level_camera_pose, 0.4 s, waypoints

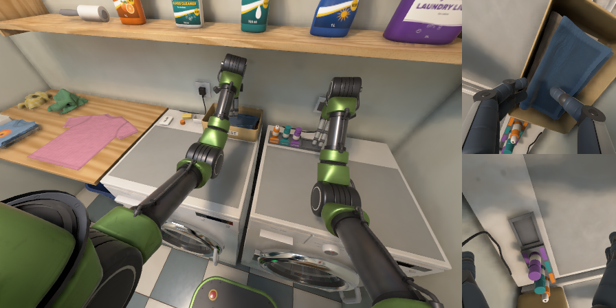R 383 468 567, 0 100 -1, -46 0 -89, 126, tips 0 -103 127, 12 102 129, -12 102 129. L 9 446 697, 0 100 -1, -6 1 100, 35, tips 0 26 146, 12 -26 147, -12 -25 146. Base. Camera 583, 0 73 69, 100 0 0
R596617392500600499454500411126t500500500i500500500m500500500 L502612424500600499494501600035t500500500i500500500m500500500 B500500500

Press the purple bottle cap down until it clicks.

R582625401500600500459500409126 L465612434500600499474501596035
